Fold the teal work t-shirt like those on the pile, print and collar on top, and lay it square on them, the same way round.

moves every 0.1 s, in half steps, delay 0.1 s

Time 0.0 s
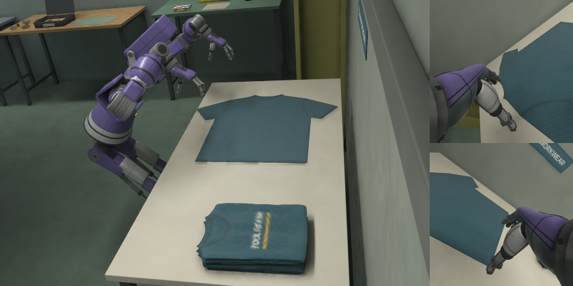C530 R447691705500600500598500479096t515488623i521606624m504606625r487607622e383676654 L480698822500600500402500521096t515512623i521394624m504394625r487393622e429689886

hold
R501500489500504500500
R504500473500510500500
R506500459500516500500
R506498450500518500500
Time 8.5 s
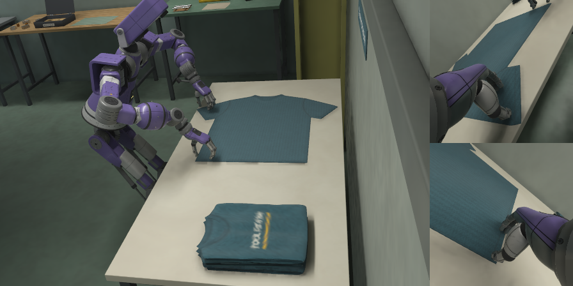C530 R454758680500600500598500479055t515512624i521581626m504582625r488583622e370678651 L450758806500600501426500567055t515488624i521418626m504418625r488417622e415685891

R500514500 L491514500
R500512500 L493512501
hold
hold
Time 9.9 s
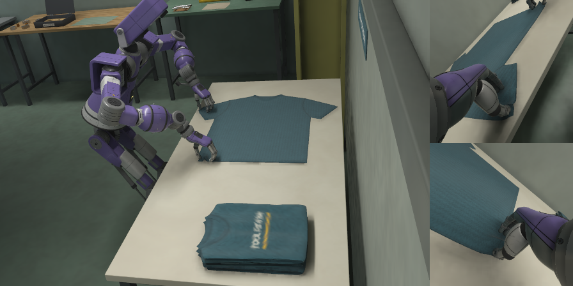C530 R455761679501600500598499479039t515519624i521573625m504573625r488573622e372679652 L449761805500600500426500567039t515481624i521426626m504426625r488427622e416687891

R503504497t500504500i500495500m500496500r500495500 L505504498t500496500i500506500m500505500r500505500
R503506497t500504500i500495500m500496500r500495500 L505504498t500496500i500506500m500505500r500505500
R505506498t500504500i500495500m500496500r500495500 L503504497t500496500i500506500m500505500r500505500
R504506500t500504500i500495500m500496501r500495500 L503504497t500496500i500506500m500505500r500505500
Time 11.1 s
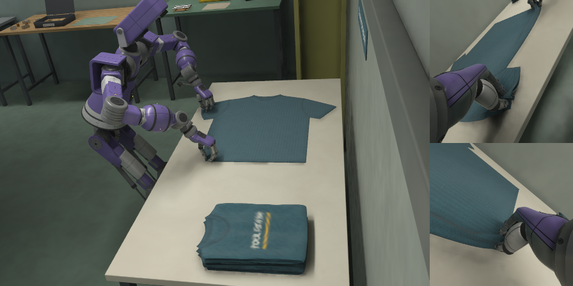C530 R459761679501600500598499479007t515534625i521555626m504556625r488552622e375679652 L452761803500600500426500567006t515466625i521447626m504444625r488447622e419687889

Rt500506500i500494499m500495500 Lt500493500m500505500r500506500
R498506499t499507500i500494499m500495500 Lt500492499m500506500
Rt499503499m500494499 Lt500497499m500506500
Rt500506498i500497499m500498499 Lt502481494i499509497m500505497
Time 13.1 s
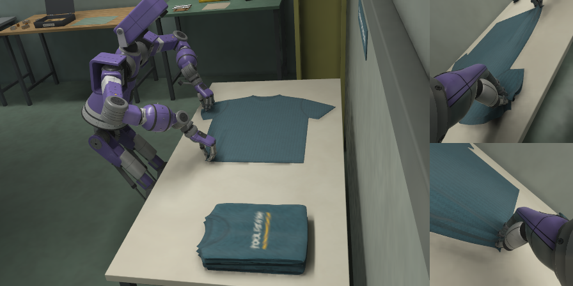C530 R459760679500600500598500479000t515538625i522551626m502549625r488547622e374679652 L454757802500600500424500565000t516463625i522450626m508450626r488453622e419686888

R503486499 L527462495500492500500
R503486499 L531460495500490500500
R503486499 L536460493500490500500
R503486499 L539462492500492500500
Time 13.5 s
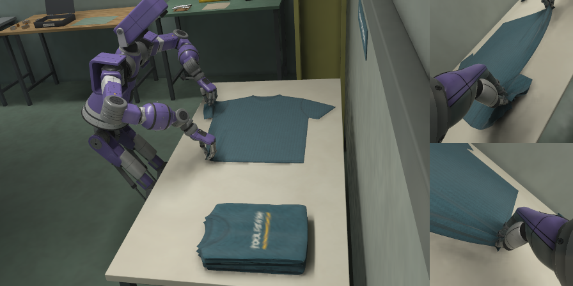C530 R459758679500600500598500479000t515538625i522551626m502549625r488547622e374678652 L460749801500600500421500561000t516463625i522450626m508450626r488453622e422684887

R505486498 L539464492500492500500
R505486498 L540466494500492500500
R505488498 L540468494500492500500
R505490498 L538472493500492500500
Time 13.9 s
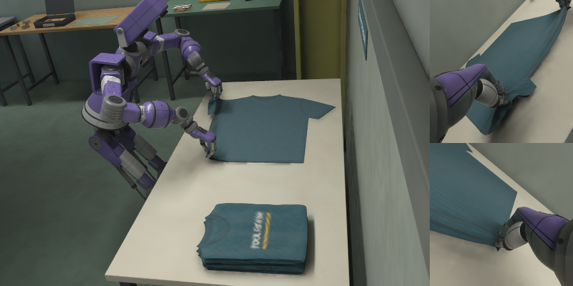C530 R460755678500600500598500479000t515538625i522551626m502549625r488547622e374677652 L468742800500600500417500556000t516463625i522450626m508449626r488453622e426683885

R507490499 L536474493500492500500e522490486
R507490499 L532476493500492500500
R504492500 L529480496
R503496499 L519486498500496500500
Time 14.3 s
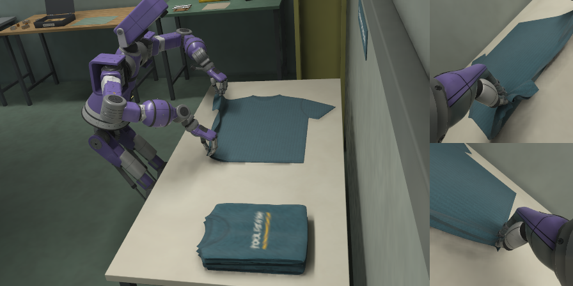C530 R461753678500600500598500479000t515538625i522551626m502549625r488547622e374677652 L475737798499600500414499551000t516463625i522450626m508449626r488453622e430681882

hold
hold
R500500500
hold
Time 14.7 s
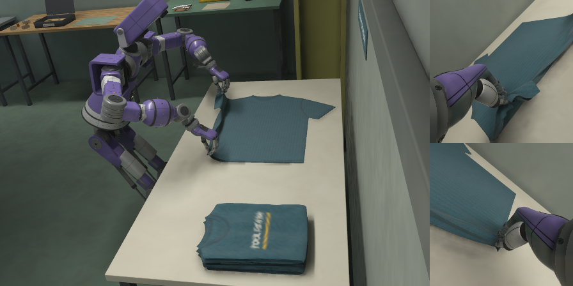C530 R462752678500600500598500479000t515538625i522551626m502549625r488547622e374677652 L477735798500600500414500550000t516463625i522450626m508449626r488453622e431681881

hold
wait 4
R503498499e508490502 L510492498500498500500
R505496498501500503500e508492502 L520482496500496500500
R511494496502500505500e510496502 L528474493500494500500
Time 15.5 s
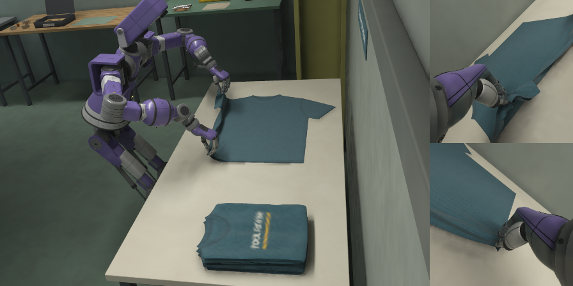C530 R462752678499600500598501479000t515538625i522551626m502549625r488547622e375676652 L479734798500600500413500549000t516463625i522450626m508449626r488453622e432681881

R511496496501500507500e516494503 L532472493500492500500
R513496495501500507500e516496503 L539472492501492498500
R514496493501500507500e518496504 L545476492501490498500
R515496491503500508500 L552478489498490499500
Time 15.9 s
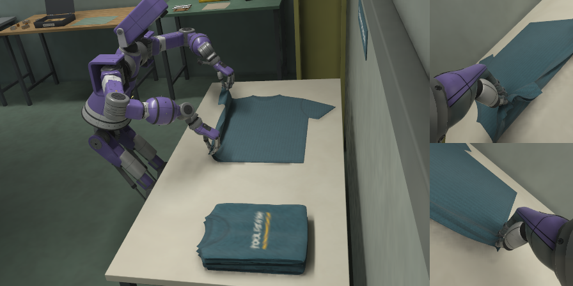C530 R465751677494600501598506479000t515538625i522551626m502549625r488547622e378675653 L487728796500600500410500544000t516463625i522450626m508449626r488453622e436679877

R516500494503500508500 L556488488500490500500
R519500493500500509500 L560494488500490500500
R519500493500500509500 L560502488500490500500
R519500493500500509500 L560512488501488498500
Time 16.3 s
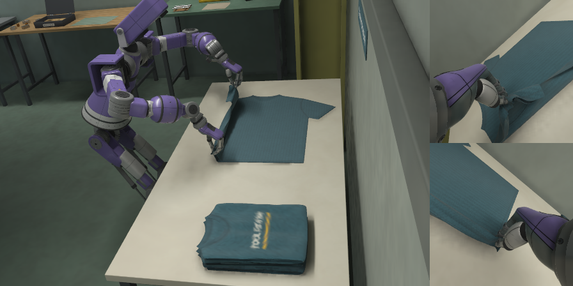C530 R468751675488599502597512479000t515538625i522551626m502549625r488547622e383674654 L499727794499600500407499538000t516463625i522450626m508449626r488453622e441680870

R516502494503500508500 L559520488501488498500
R516504494503500508500t505541478 L554526488501490498500e523508464
R516506494501500507500 L551530490499490497500e520508467
R516506494501500507500 L545534492499490497500
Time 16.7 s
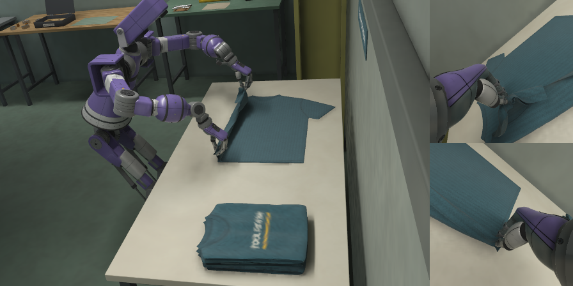C530 R471752674482598504596519479000t515539625i522551626m502549625r488547622e388674656 L512732791500600500404500529000t515463625i522450626m508449626r488453622e446682863

R513506495501500507500 L539538492500490500500
R511508494501500507500 L534538494500492500500
R511508496501500507500 L529536496501492498500
R508508497 L523532498501492498500
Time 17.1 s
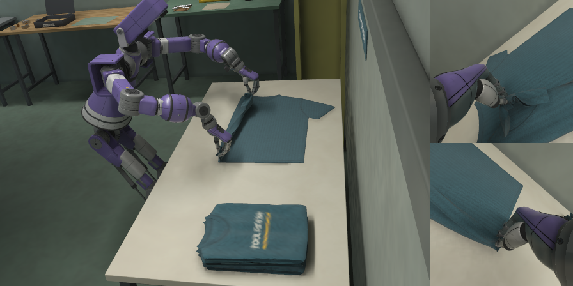C530 R473753673477597505595524479000t515539625i522551626m502549625r488547622e393675658 L518739790500600500403500524000t515463625i522450626m508449626r488453622e449685856

R507506499500500504500 L517526497500494500500
L510516498
R503500499
hold
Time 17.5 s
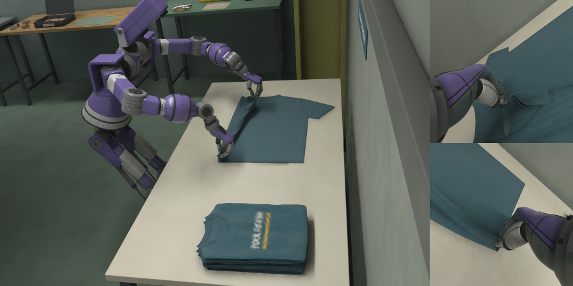C530 R474754673475597505594526479000t515539625i522551626m502549625r488547622e395675659 L520743789500600500402500522000t515463625i522450626m508449626r488453622e450687854

hold
hold
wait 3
R498502499 L507506499
R497504501 L514514498501500503500
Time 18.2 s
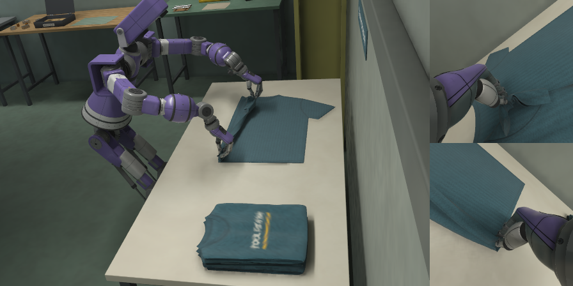C530 R474754673475597505594526479000t515539625i522551626m502549625r488547622e395675659 L520743789500600500402500522000t515463625i522450626m508449626r488453622e450687854

R497508501 L518522495500500504500
R497508501 L520528494500500504500
R495508502 L520530496502500505500
R495508502 L520532496502500505500
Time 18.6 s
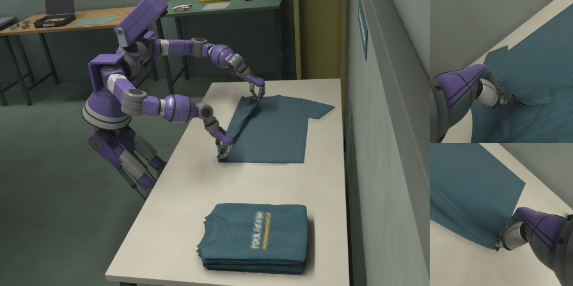C530 R474755673475597505594526479000t515539625i522551626m502549625r488547622e394676658 L524748788497600501402497522000t515463625i522450626m508449626r488453622e452689848

R495510502 L517530497500500504500
R497510503 L515532496500498504500
R497508503 L512528497502498505500
R497506501 L510522498
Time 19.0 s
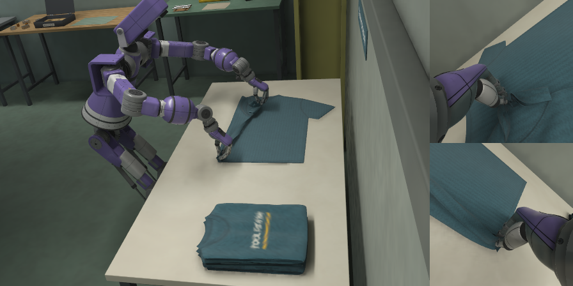C530 R473757674475597505594525479000t515539625i522551626m502549625r488547622e394676658 L527754788492600501403492521000t515463625i522450626m508449626r488453622e453692842

L504512500
hold
L500500500
hold
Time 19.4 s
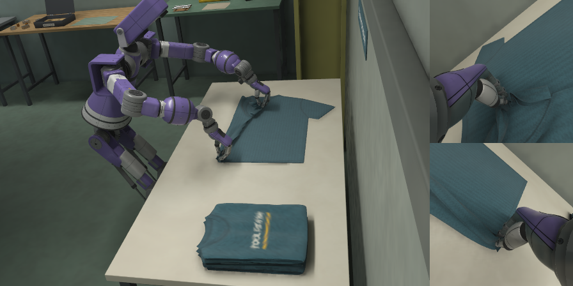C530 R473757674475597505594526479000t515539625i522551626m502549625r488547622e394677658 L528757787492600502403491521000t515463625i522450626m508449626r488453622e453693841

Ri496475487m503490494 Li497522489
Rt503528487i498486494m502497497r500505500 Lt503472487i498512494m496505496r499493501
Rt501501497i499506499m502513500r498519501 Lt501497497i499492500m497490499r499481501
Rt499482500i499519500m501523501r499521500 Lt500516499i499480500m498478500r500477501
Rt499478500i498520500m501518500r501520500 Lt500522500i499477500m499482500r500480500
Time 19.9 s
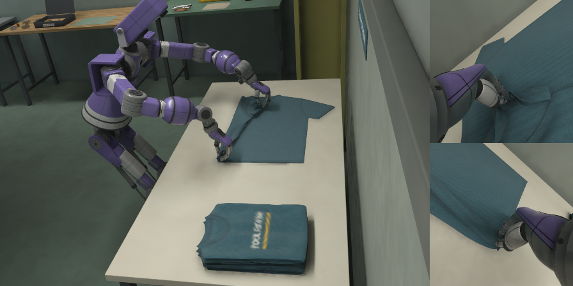C530 R473757674475597505594526479009t516536624i522559626m503561625r486563622e394677658 L528757787492600502403491521008t515463623i521441626m505438625r487436623e453693841

Rt499481500i499518499m501515500r501512499 Lm499486500r501489499
Rt500493500i499507499m501506500 Lt500507500i500493499m499495499
Rm500503500 Li500499500
Rt500501500
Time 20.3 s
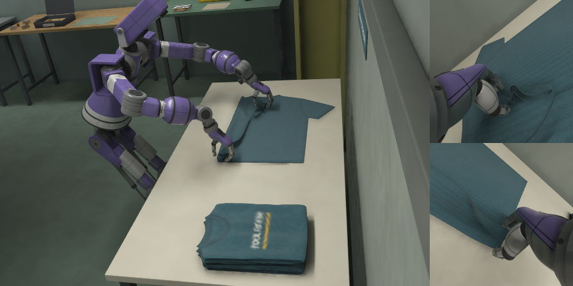C530 R473758674475597505594526479041t515519624i521575625m504575625r487575622e394677658 L528757787492600502403491521041t515481624i521425626m504426625r488425622e453693841

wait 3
L502500501
R507500499501500498500 L507500499499500497500
R517500497500500496500 L512500497
R521500497499500493500 L517502497498502495500e503496493
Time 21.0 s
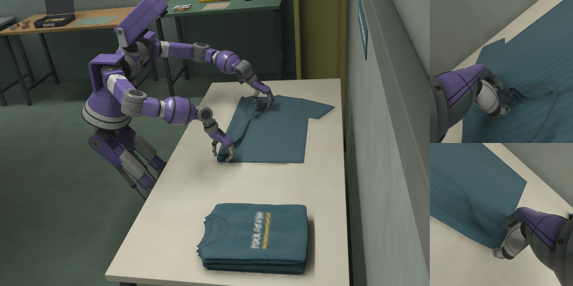C530 R474758674476597505595524479041t515519624i521575625m504575625r487575622e395677659 L529757787493600502403493521041t515481624i521425626m504426625r488425622e453693840

R521500497497500492500 L519500498499500493500
R520500496497500492500 L518500499499500493500
R520498496499500493500 L516500499499500493500
R520500496499500493500 L516502499499500493500
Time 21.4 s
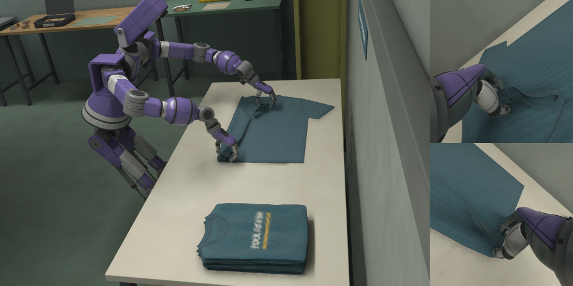C530 R479757673481598504596519479041t515519624i521575625m504575625r487575622e396678660 L533757787498600501402497521041t515481624i521425626m504426625r488425622e454692839

R520500496499500493500 L517502497498500495500
R520500496497500492500 L517502497498500495500
R520500496497500492500 L517500497499500493500
R521500497499500493500 L516500499499500493500
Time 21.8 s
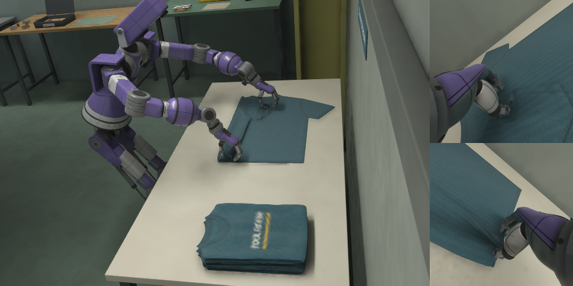C530 R483758672487599502597514479041t515519624i521575625m504575625r487575622e397679660 L537757786502600500402502521041t515481624i521425626m504426625r488425622e454693837

R521500497500500491500 L517500497499500493500
R520500496499500493500 L517502497499500493500
R520500496499500493500 L517500497499500493500
R520500496497500492500 L518500499498500495500
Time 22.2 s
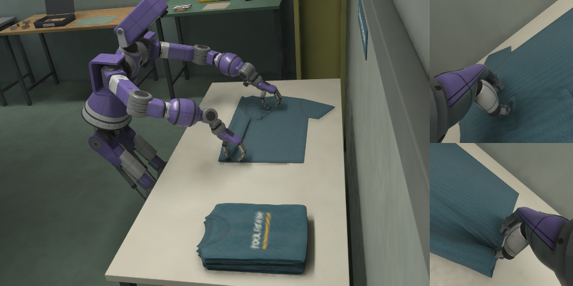C530 R487757671492600502597508479041t515519624i521575625m504575625r487575622e399680661 L541757786507600499403507521041t515481624i521425626m504426625r488425622e454694834

R520502496497500492500 L517500497498500495500
R520502496499500493500e510498507 L517502497499500493500
R520502496499500493500 L516502499499500493500
R521500497499500493500 L516500499499500493500
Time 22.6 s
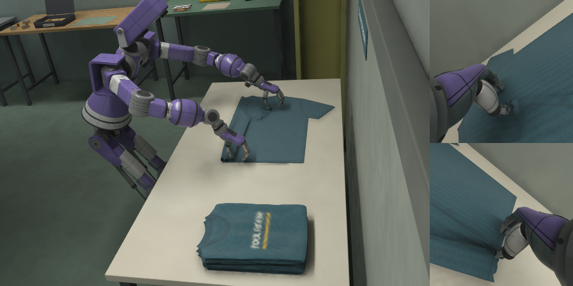C530 R492758670497600500598503479041t515519624i521575625m504575625r487575622e401680663 L544757785511599498403511521041t515481624i521425626m504426625r488425622e454694831

R520500496499500493500 L517502497499500493500
R520500494497500492500 L517500497499500493500
R520500496497500492500 L516502499498500495500
R521500497500500491500 L516500499498500495500
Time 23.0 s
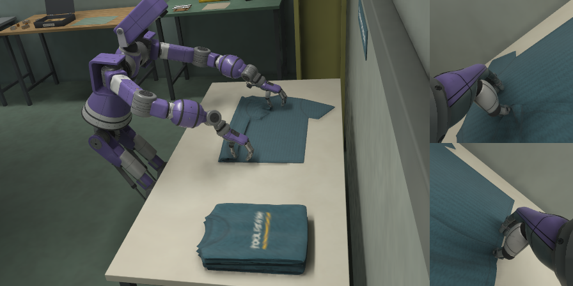C530 R496758669502600499598498479041t515519624i521575625m504575625r487575622e403681664 L548757785515599497404516521041t515481624i521425626m504426625r488425622e454695828

R521500497500500491500 L517502497499500493500
R520500496499500493500 L519500498499500493500
R518500495496500494500 L517502497498500495500
R512500497498500495500
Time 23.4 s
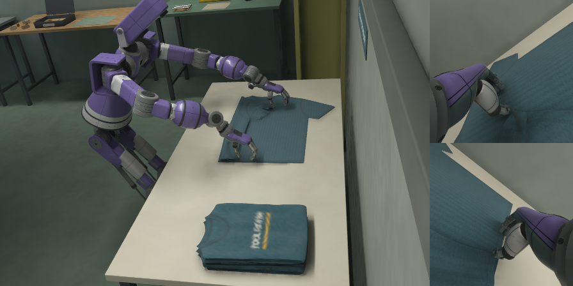C530 R501758668508600498597492479041t515519624i521575625m504575625r487575622e405682666 L552757784519598495404520521041t515481624i521425626m504426625r488425622e454696824

hold
R500500500
hold
hold
R496490500501500503500t500497500i500503500m500503500r500503500 L497492501501498503500t500502500i500498499m500497500r500497500
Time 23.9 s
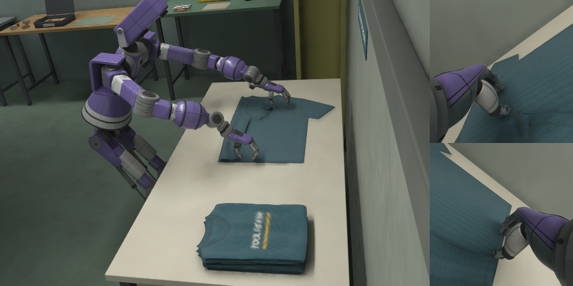C530 R501758668509600498597491479041t515519624i521575625m504575625r487575622e405683666 L552758784520598495404520521041t515481624i521425626m504426625r488425622e454696823

R490480502t500495500i500505500m500505500r500505500 L495482502502500505500t500505500i500495499m500494500r500494500
R482472505500500504500t500495500 L488474501502500510500i500495500
R474472508500500504500 L482476501503500512500
R467474509502500505500 L479476503503500512500
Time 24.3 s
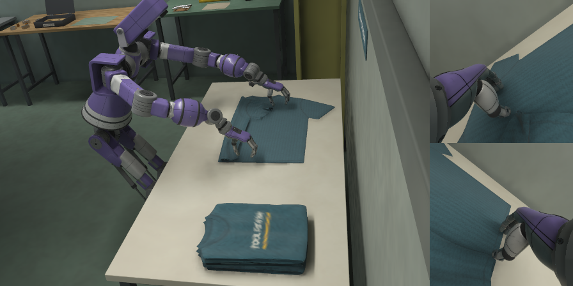C530 R498753669506600498598494479051t515514624i521579625m504580625r487580621e402679663 L550753784514599497403514521050t515486624i521420625m504420625r488419622e455693826

R465482510502500505500 L473480505502500514500
R462486511501500507500 L471484504502500514500
R463490509501500507500 L472488503502500514500
R465494508502500505500 L476490504503500512500
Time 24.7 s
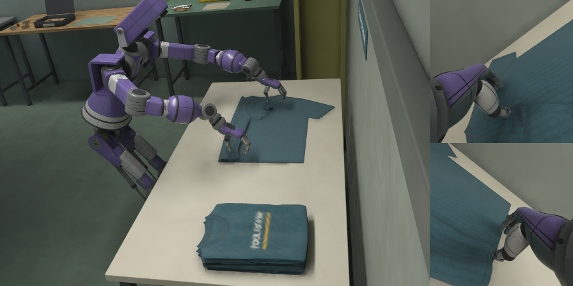C530 R490750671502600499598498479051t515514624i521580625m504580625r487580621e396677659 L544750785504600499402505521051t515486624i521420625m504420625r488419622e455691831

R474496508503500503500 L479494502502500510500
R485498504501500503500 L488498501e503490508
R495500502 L496500500501500503500
hold
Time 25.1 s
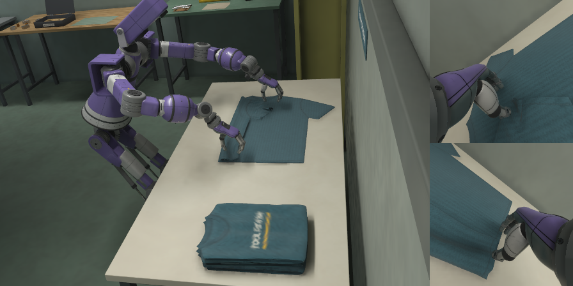C530 R486749672500600500598500478051t515514624i521580625m504580625r487580621e393677658 L541749786500600500402500521051t515486624i521420625m504420625r488419622e456689833

hold
hold
B507500500
B518500500
B532500500
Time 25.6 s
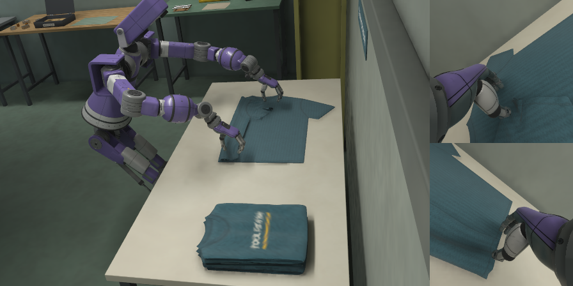C530 R487749672501600500598499479051t515514624i521580625m504580625r487580621e396677657 L542749785500600500402500521051t515486624i521420625m504420625r488419622e458689832

B544500501
L504504500 B555500501
B562500501
B566500501
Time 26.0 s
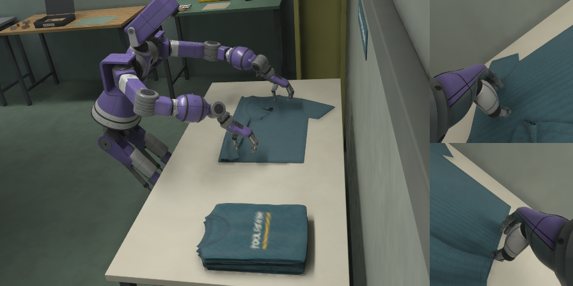C530 R506749668500600500598500479051t515514624i521580625m504580625r487580621e417677653 L561749782500600500402500521051t515486624i521420625m504420625r488419622e479689828

B567500501
B565500501
B561500500
B554500500
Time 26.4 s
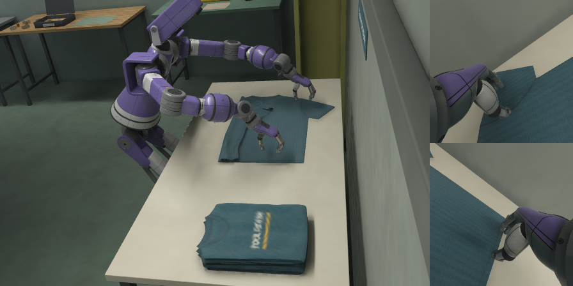C530 R534749663500600500598500479051t515514624i521580625m504580625r487580621e444677647 L588749776500600500402500521051t515486624i521420625m504420625r488419622e505689823

B544500500
B531500501
B518500501
hold
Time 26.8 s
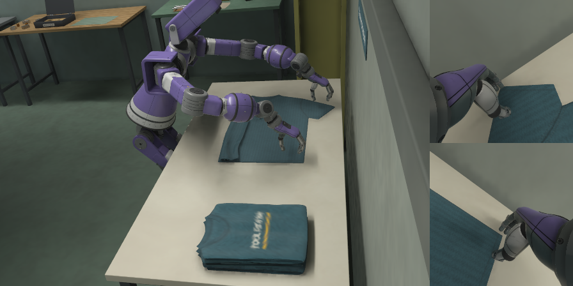C530 R551750659500600500598500479051t515514624i521580625m504580625r487580621e458677644 L605750773499600500402499521051t515486624i521420625m504420625r488419622e519689820

hold
hold
hold
hold
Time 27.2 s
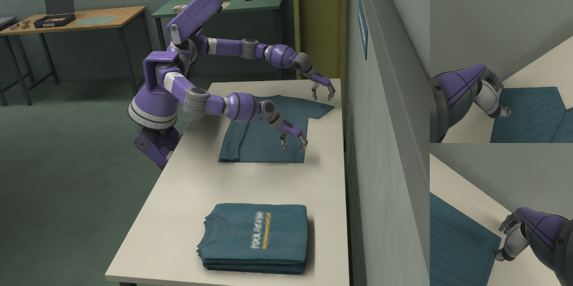C530 R550749659500600500598500479051t515514624i521580625m504580625r487580621e458677644 L604749773500600500402500521051t515486624i521420625m504420625r488419622e519689820

hold
hold
R500506500 L500506500
R501512498 L503512499
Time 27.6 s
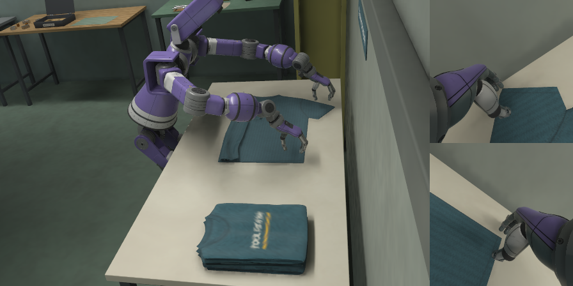C530 R551749659500600500598500479051t515514624i521580625m504580625r487580621e458677645 L604749773500600500402500521051t515486624i521420625m504420625r488419622e519689820

R501516498 L503516499
R502518496 L503518499
R500522496 L503520499
R500524496 L503524497
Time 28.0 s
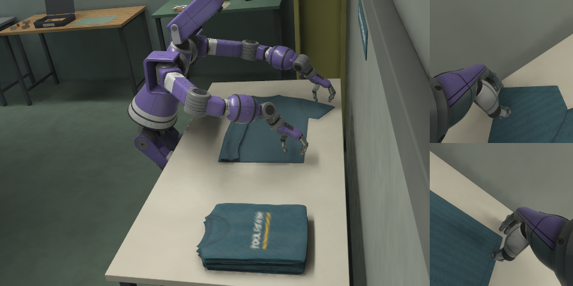C530 R551753659500600500598500479051t515514624i521580625m504580625r487580621e459678645 L605753773500600500402500521051t515486624i521420625m504420625r488419622e519691817

R501524498 L503524497
R501522498 L503524499
R501522498 L503522499500502500500
R502520496500502500500 L503520497
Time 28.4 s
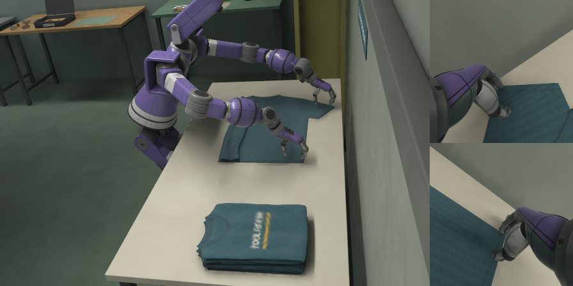C530 R551758658500600500598500479051t515514624i521580625m504580625r487580621e460681646 L606758773500600500402500521051t515486624i521420625m504420625r488419622e519693814

R500518496 L503518499
R499514497 L503514499
R500508500
hold
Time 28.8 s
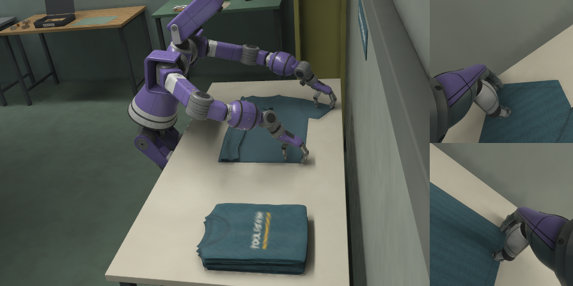C530 R551761658500600500598500478051t515514624i521580625m504580625r487580621e460682646 L606761772500600500402500522051t515486624i521420625m504420625r488419622e518695812

hold
R497504501t501504500i500498500m500498500r500497500 L497502501t500496500i500503500m500502500r500503500
R495504502t500506500i500495500m500495500r500495500 L496504500t500494500i500505500m500504500r500505500
R493504501r500495500 L495504502i500505500m500504500r500505500
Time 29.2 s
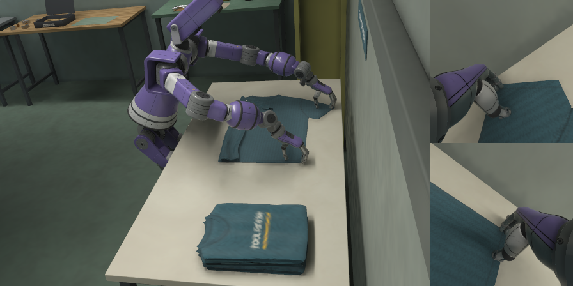C530 R551761658500600500598500478049t515515624i521579625m504579625r487578622e460682646 L606761772500600500402500522048t515484624i521421625m504421625r488421622e518695813

R493504501t500505500i500495500m500495500r500495500 L493504501t500496500i500505500m500504500r500506499
R494506499t501504500i500496500m500496500r500495500 L493504501t500496500i500505500m500504501r500506499
R494506499t501504500i500496500m500496500r500495500 L493504501t500496500i500505500m500504501r500505500
R493504501t501504500i500496500m500496500r500495500 L493504501t500496500i500505500m500505500r500504500
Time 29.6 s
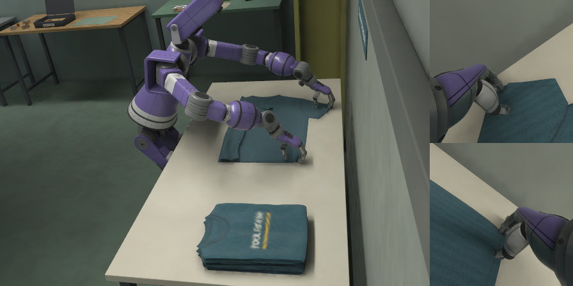C530 R550761658500600500598500478038t515520624i521573625m504572625r487572622e459682646 L605761772500600500402500522037t515479624i521427625m504426625r488429621e518695815

R493504501t500504500i500496500m500496500r500495500 L493504501t500496500i500505500m500505500r500505500
R493506501t500504500i500496500m500496500r500495500 L493504501t500496500i500505500m500505500r500505500
R493506501t500503500i500496500m500496500r500495500 L492504503t500496500i500505500m500505500r500505500
R491504500t500503500i500496500m500496500r500495500 L492504503t500496500i500505500m500505500r500505500
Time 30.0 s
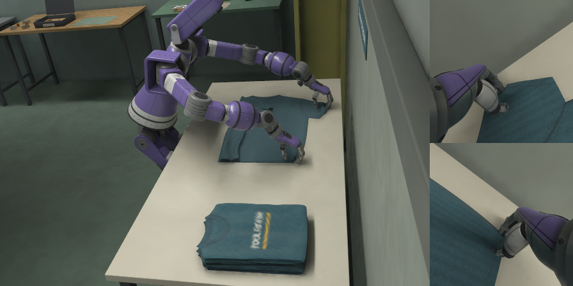C530 R548761658500600500598500478028t514525624i521568625m504567625r487565622e458682645 L603761773500600500402500522026t515474624i521433625m504432625r488434622e518695817

R491504500t501503500i500496500m500496500r500495500 L493504501t500496500i500505500m500505500r500505500
R493504501t500503500i500496500m500496500r500495500 L493504501t500496500i500505500m500505500r500505500
R493504501i500495500m500496500r500495500 L493504501t500496500i500506500m500505500r500505500
R493504501t500502501i500495500m500496501r500495500 L492504503t500496500i500506500m500505500r500505500
